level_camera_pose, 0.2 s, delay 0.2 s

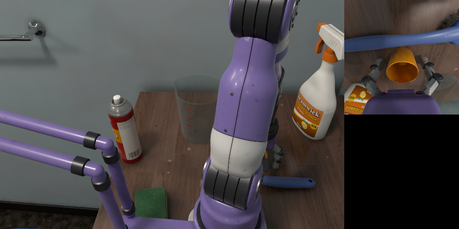R 149 542 419, 0 100 0, -99 0 13, 82. Camera 556, -5 66 75, 100 8 0
R537635355500600500401500513082

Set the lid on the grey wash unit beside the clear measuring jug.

R537636355500600500401500513052
